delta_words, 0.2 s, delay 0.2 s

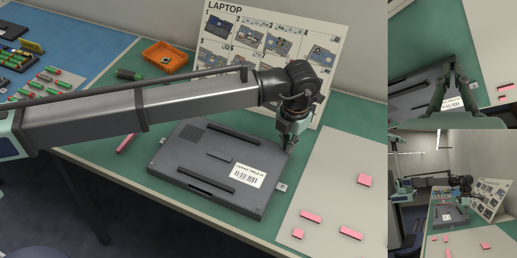R 207 772 628, 0 100 0, 65 0 -76, 7. Base. Camera 820, -4 74 67, 100 6 0

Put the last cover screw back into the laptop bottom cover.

R right 0 cw 17 open 15 B500500500
